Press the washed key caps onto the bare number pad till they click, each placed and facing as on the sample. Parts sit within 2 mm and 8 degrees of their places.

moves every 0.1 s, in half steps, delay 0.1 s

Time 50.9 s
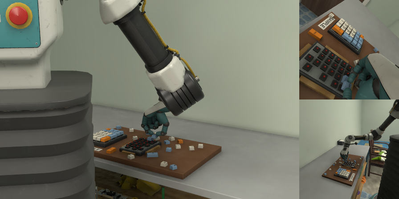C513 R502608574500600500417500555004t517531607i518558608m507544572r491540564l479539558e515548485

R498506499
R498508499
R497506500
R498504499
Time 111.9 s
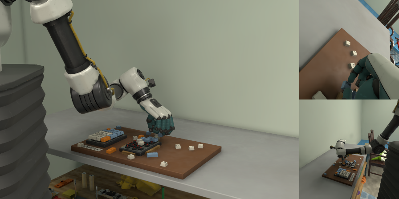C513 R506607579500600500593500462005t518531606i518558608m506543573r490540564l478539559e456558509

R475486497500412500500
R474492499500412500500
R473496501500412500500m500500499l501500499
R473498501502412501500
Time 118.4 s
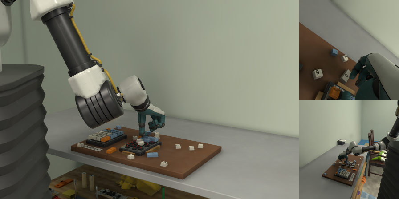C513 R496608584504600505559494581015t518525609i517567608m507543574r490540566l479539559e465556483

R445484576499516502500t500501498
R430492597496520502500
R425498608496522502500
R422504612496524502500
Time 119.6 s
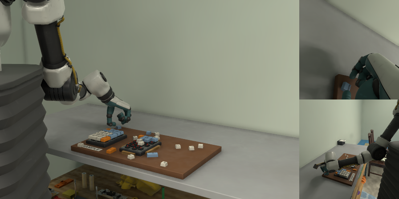C513 R467614626500600500581500558014t518526607i517567608m507543574r490540566l479539559e431553534

hold
hold
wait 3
R499502494500502500500t500505500i501495500
R499508494
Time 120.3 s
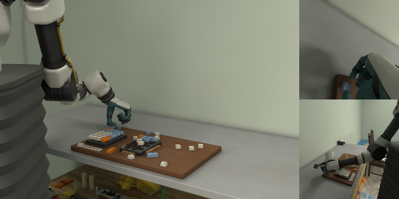C513 R467614626500600500581500558013t518527607i517566608m507543574r490540566l479539559e431553533

R499508494500502500500i501495500
Ri500495500
Rt500501500i500495500
R498496499t500498500i500495500
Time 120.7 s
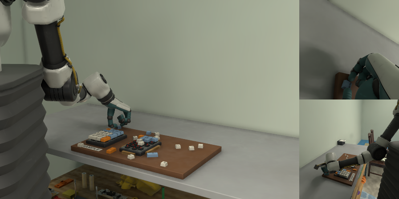C513 R467616626500600500582500557005t518531607i518560608m507543574r490540566l479539559e431553533

Rt500497500i501495500
Ri501495500
Ri501495500
Rt500502499i500499499
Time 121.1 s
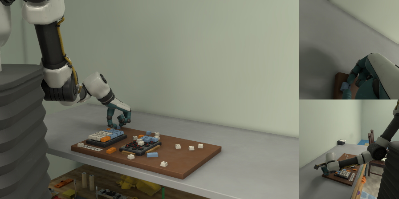C513 R467615626500600500582500557006t518528607i519555609m507543574r490540566l479539559e431553533

Rm500500499r500500499l500500499
Rr500500498
Rm500500498
Rl500500499
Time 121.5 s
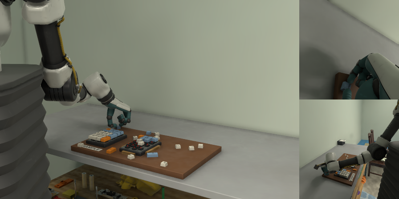C513 R467616626500600500582500557005t518530607i519556608m507544573r491540564l479539558e431553533

hold
R501490496500496500500
R501480491500490500500
R508474479500476500500
R516476460500456500500
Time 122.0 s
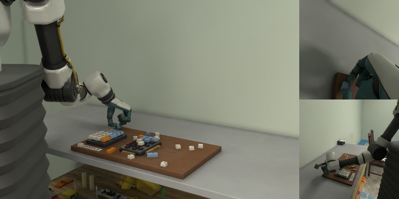C513 R467614625500600500579500561005t518530607i519556608m507544572r491540564l478539558e432555530

R524484444500438500500
R529490435500426500500
R530490433500420500500
R528484432502418501500
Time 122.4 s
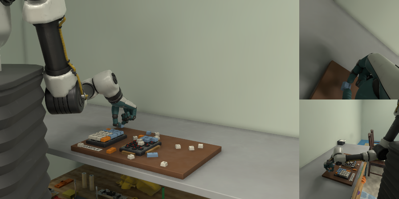C513 R472611614500600499547500588005t518530607i519556608m507544572r491540564l478539558e443561513

R528478432502418501500
R528474432500418500500
R526474431500418500500
R525480432499420502500
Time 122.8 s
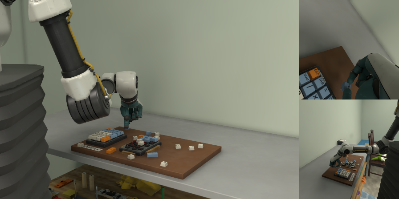C513 R478607600501600500493500600005t518530607i519556608m507544572r491540564l478539558e465556497

R526488431499420502500
R528492432499418502500
R529498435499422502500
R527500441498428503500
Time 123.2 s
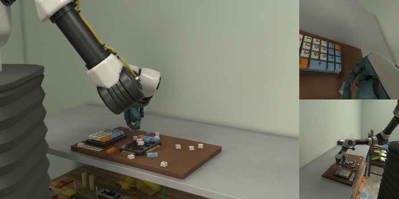C513 R483606587501600501441500581005t518530607i519556608m507544572r491540564l478539558e485544491

R520504453498444503500
R513504470499464502500
R506504485499482502500
hold
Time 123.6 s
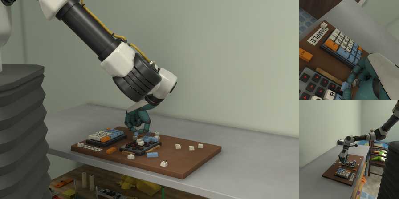C513 R487607579500600501417500556005t518530607i519556608m507544572r491540564l478539558e489540493

hold
hold
hold
R499504502498504499500
R499508502498506499500
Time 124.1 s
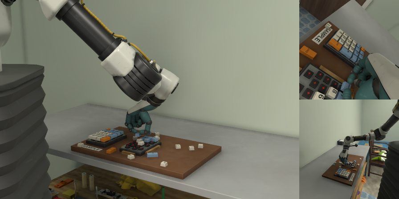C513 R487607578499600500417499555005t518530607i519556608m507544572r491540564l478539558e489541493

R497510500
R498508499501502498500
R497506500
R497504500
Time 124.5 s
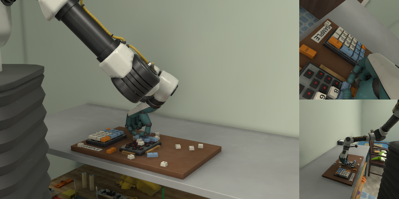C513 R487610578500600500418500557005t518530607i519556608m507544572r491540564l478539558e487542493

hold
hold
R498498499500494500500
R497498500500486500500
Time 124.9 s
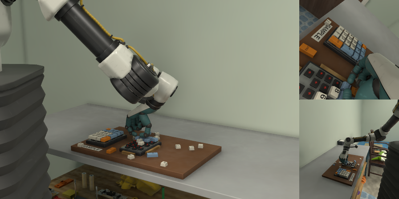C513 R487610579500600500418500557005t518530606i519556608m507544572r491540564l478539558e487542493

hold
R497498500500494500500
hold
hold
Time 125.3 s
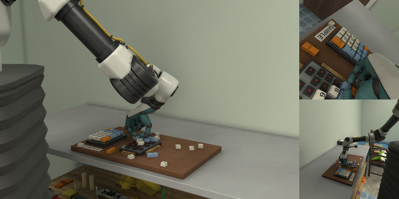C513 R487610579500600500415500552005t518530606i519556608m507544572r491540564l478539558e487542495

hold
Ri500499500
Rt500499500i500501500
Rt500496501i500503500
Rt499494501i499506500
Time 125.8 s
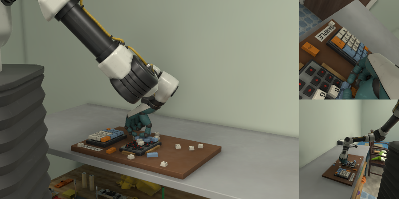C513 R487610578500600500415500552006t518529606i519557608m507544572r491540564l478539558e487542495

Rt499496500i498511500m500500501r500500501l500500501
Rt500497500m500500502
Rt500498500
Rt500499500r500500501
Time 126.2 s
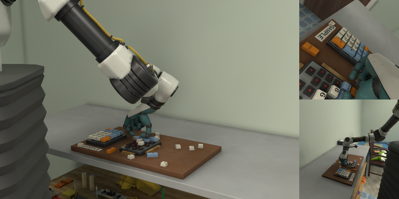C513 R487610579500600500415500552016t517524607i517568608m507543574r491540565l478539559e487542495

R500496500l501500501
R500494500
R500490500t500501500
R497488500t500502500
R497490500
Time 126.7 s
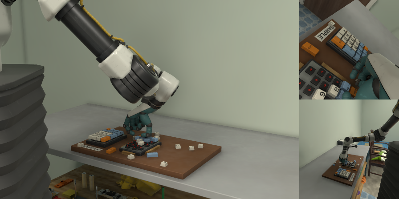C513 R487609579500600500414500552016t517525607i517568608m507544574r491540566l479539560e487542495

hold
hold
hold
R487498505502500504500
R476498510506500509500
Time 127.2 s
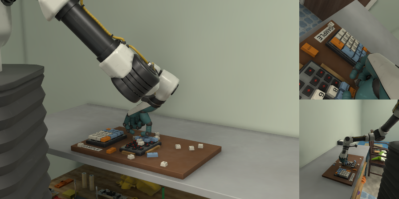C513 R487609579499600501414499552015t517526607i517568608m507544574r491540566l479539560e487542495

R476500510506500509500
R485502507
R493508503500500503500
R496512502
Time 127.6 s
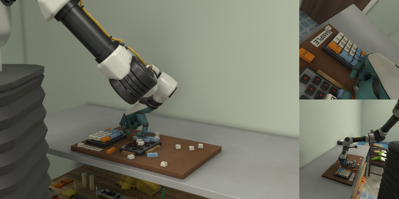C513 R483610581495600503415494552015t517526606i517568608m507544574r491540566l479539560e486543496

R497514500
R496518499
hold
Rt500500502
